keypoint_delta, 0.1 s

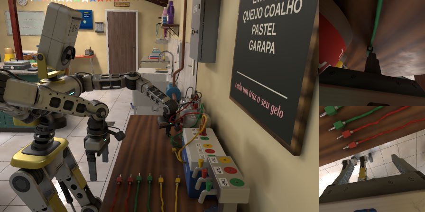R -197 451 754, 0 100 0, -11 0 -99, 110. L 55 520 1257, -4 85 53, -96 11 -25, 0. Base. Camera 553, 1 28 96, 100 -2 0

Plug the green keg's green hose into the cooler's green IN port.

R503500501498501499498500499 L501512503496501498496502498 B500500500
